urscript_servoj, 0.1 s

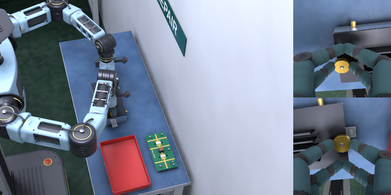R joints 91 37 -93 105 90 -87 164, 449 -105 866, 0 0 -100, -10 -99 0, 21, tips 19 -19 131, 19 19 131, -19 6 127, -19 -6 127. L joints 89 30 -91 94 -91 89 -32, 484 87 865, 0 0 -100, -11 -99 0, 0, tips 19 8 126, 19 -2 123, -19 -18 130, -19 18 130. Torso joints 609. Base. Camera 254 -1244 2349, 19 61 -77, 96 -26 3
servoj([1.5944, 0.6403, -1.6252, 1.8339, 1.5729, -1.5216, 2.8673]) # right
rq_move(207) # right
set_thumb([0.019, -0.019, 0.131]) # right
set_index([0.019, 0.019, 0.131]) # right
set_middle([-0.019, 0.006, 0.127]) # right
set_ring([-0.019, -0.006, 0.127]) # right
servoj([1.5605, 0.5176, -1.5901, 1.6349, -1.5872, 1.5483, -0.5603]) # left
rq_move(255) # left
set_thumb([0.019, 0.008, 0.126]) # left
set_index([0.019, -0.002, 0.123]) # left
set_middle([-0.019, -0.018, 0.130]) # left
set_ring([-0.019, 0.018, 0.130]) # left
set_torso([0.609])
set_base([0.000, 0.000, 0.0000])

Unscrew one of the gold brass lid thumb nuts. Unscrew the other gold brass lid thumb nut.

servoj([1.5853, 0.6704, -1.6157, 1.8388, 1.5701, -1.5273, 2.3068]) # right
rq_move(241) # right
set_thumb([0.019, -0.008, 0.127]) # right
set_index([0.019, 0.005, 0.125]) # right
servoj([1.5539, 0.5520, -1.5829, 1.6592, -1.5894, 1.5498, -0.0433]) # left
set_thumb([0.019, 0.013, 0.128]) # left
set_index([0.019, -0.009, 0.126]) # left
set_middle([-0.019, -0.005, 0.125]) # left
set_ring([-0.019, 0.004, 0.125]) # left
set_base([0.000, 0.000, -0.0002])
